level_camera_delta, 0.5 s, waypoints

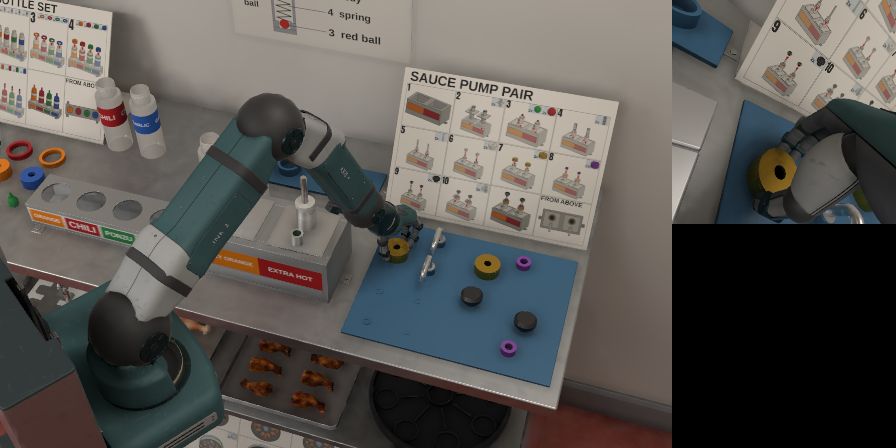R 79 1330 1242, 0 100 0, 68 0 73, 42, tips 15 17 124, 21 74 125, 4 73 126. Base. Camera 1350, -2 71 70, 100 3 0

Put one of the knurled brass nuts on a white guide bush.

R492417501500499500485t500511498i500492499m500494499 B500500500
